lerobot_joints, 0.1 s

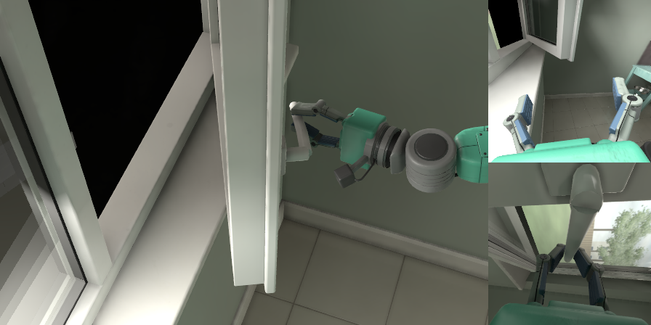R joints 148 44 44 109 34 30 21, 652 -248 1399, 96 26 -13, 19 -21 96, 18. L joints 115 40 24 97 57 -56 52, 547 189 1076, 21 -97 -10, -91 -23 34, 116. Torso joints 394. Camera 156 350 2355, 42 -40 -81, -71 -71 -1
{"right_j1.pos": 147.8, "right_j2.pos": 43.7, "right_j3.pos": 44.4, "right_j4.pos": 108.8, "right_j5.pos": 34.4, "right_j6.pos": 29.8, "right_j7.pos": 21.3, "right_grip.pos": 16, "left_j1.pos": 115.2, "left_j2.pos": 40.2, "left_j3.pos": 24.3, "left_j4.pos": 97.0, "left_j5.pos": 57.3, "left_j6.pos": -55.6, "left_j7.pos": 52.2, "left_grip.pos": 100, "t1.pos": 393.9}

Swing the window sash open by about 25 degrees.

{"right_j1.pos": 149.2, "right_j2.pos": 42.5, "right_j3.pos": 42.5, "right_j4.pos": 110.5, "right_j5.pos": 48.4, "right_j6.pos": 26.6, "right_j7.pos": 19.6, "right_grip.pos": 0, "left_j1.pos": 115.7, "left_j2.pos": 40.4, "left_j3.pos": 24.2, "left_j4.pos": 97.2, "left_j5.pos": 57.2, "left_j6.pos": -55.6, "left_j7.pos": 52.3, "left_grip.pos": 100, "t1.pos": 392.0}
